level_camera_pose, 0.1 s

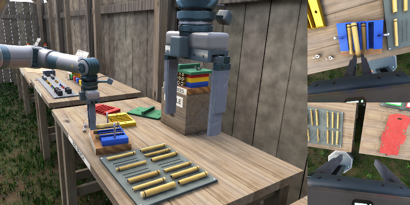R 76 173 503, 0 100 0, 51 0 -86, 128. L -259 420 1074, 1 100 1, 43 0 -90, 18. Base. Camera 495, 1 28 96, 100 -2 0
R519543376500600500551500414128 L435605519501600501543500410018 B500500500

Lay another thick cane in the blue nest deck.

L433605519500600500536500407010
